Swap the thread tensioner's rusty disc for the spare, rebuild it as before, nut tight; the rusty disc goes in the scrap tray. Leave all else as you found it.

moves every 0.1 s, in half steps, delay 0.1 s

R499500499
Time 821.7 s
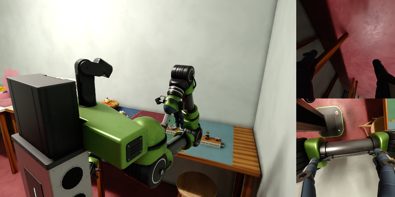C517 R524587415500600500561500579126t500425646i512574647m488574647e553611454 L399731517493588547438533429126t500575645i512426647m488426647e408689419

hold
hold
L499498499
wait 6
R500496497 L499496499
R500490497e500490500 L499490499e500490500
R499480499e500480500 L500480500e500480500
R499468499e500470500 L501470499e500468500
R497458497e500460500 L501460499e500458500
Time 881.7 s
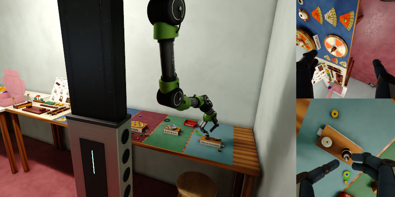C517 R602645523500600500403500475024t500479629i512519630m488520631e527563459 L387601558481588544459533415126t500575645i512426647m488426647e421559465

hold
R499506499
hold
hold
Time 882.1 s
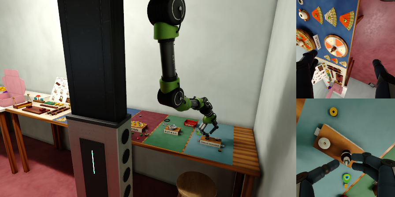C517 R601647523500600501403500475024t500479629i512519630m488520631e528563460 L387601558481588544459533415126t500575645i512426647m488426647e421559465

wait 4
R500498497t500504500i500496500m500496500
Rt500505500i500495500m500495500
Rt500505500m500495500
Rt500505500i500495500m500495500
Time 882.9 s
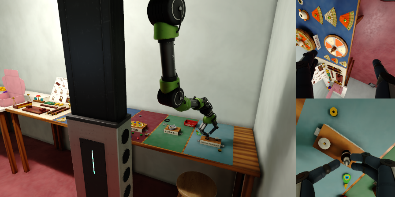C517 R602648523500600501403500475019t500481629i512517630m488517631e528563460 L387601558481588544459533415126t500575645i512426647m488426647e421559465

Rt500505500i500495500m500495500
Rt500505500i500495500m500495500
Rt500505500i500495500m500495500
Rt500505500i500495500m500495500
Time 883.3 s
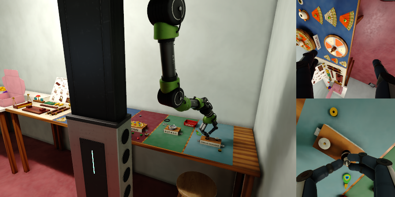C517 R602648523500600501403500475007t500487629i512511630m488512631e528563460 L387601558481588544459533415126t500575645i512426647m488426647e421559465

Rt500501499i500500499m500499499
R499498499t500502498i500498498m500498498
Rt500503497
R499490499t500504498i500497499m500497499
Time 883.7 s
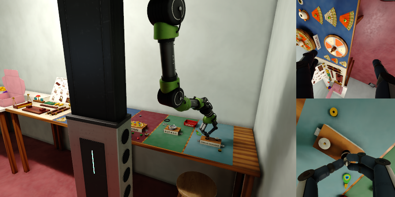C517 R602647523500600501403500475005t500488630i512510631m488510631e528563460 L387601558481588544459533415126t500575645i512426647m488426647e421559465

R499482499m500497499
R499470499
R496462496
R480464483
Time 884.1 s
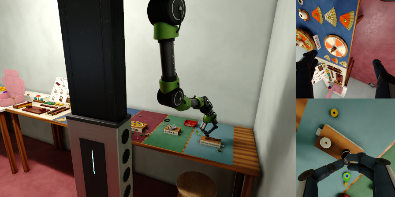C517 R602645523500600501403500475004t500489629i512510631m488510631e527563459 L387601558481588544459533415126t500575645i512426647m488426647e421559465

R459470467
R432488446
R413508429
R410540426
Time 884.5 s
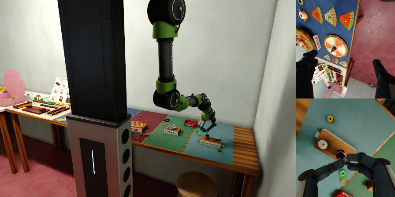C517 R596640518500600501403500475004t500489629i512510631m488510631e521564453 L387601558481588544459533415126t500575645i512426647m488426647e421559465

R421566435
R448586459
R473594479
R492580494
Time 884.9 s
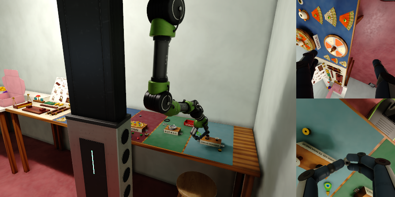C517 R581652507500600501403500475004t500489629i512510631m488510631e512563443 L387601558481588544459533415126t500575645i512426647m488426647e421559465

R499558499
R500534500
R499520499t500502499
Rt500501500i500499500m500499500
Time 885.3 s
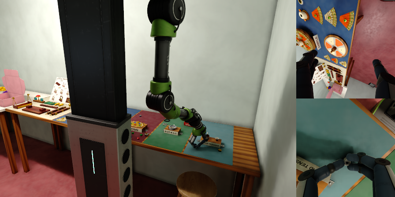C517 R581662507500600500403500475004t500489629i512510631m488510631e514563446 L387601559481588544459533415126t500575645i512426647m488426647e421559465

Rt500499500i500501500m500501500
Rt500498500i500502500m500502500
Rt500497500i500504500m500504500
Rt500496500i500505500m500505500
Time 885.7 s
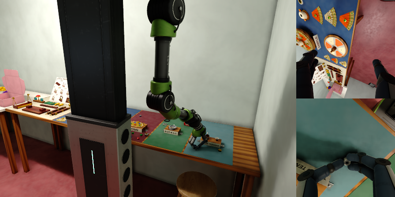C517 R581663507500600501403500475006t500488629i512511631m488511631e514563446 L387601558481588544459533415126t500575645i512426647m488426647e421559465

Rt500492500i500508500m500508500
hold
hold
hold
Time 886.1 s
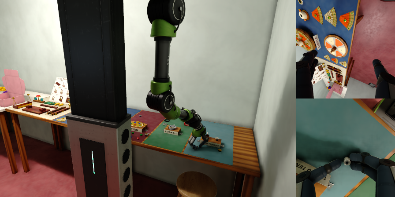C517 R581663507500600501403500475020t500481629i512518631m488518631e514563446 L387601558481588544459533415126t500575645i512426647m488426647e421559465

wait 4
R500500500
hold
hold
hold
R499484499i500499499m500499499
R500466497t500501500
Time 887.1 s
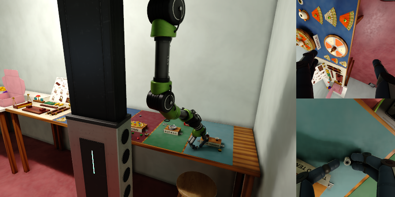C517 R581663507500600501403500475023t500479629i512520631m488520631e515563446 L387601558481588544459533415126t500575645i512426647m488426647e421559465

R501440499i500499500
R504422501m500499500
R515412513
R531414526
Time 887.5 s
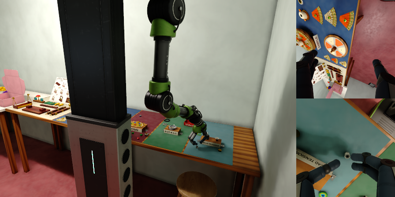C517 R581654507500600501403500475022t500480629i512519631m488519630e512563443 L387601558481588544459533415126t500575645i512426647m488426647e421559465

R555426544
R573440560
R582454566
R579470563
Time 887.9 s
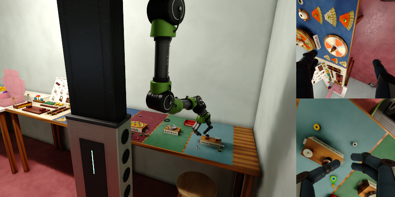C517 R589641513500600501403500475021t500480629i512519631m488519630e516563448 L387601558481588544459533415126t500575645i512426647m488426647e421559465

R558504544
R534534526
R513552510
R503552503
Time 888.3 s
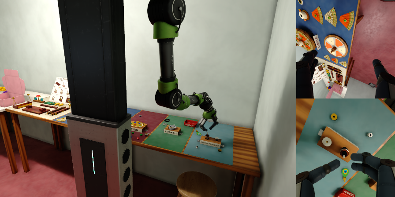C517 R601640522499600500403500475021t500480629i512519631m488519630e525563458 L388602559481588544459533415126t500575645i512426647m488426647e421559465

R500542500
R499528499
R499514499
hold
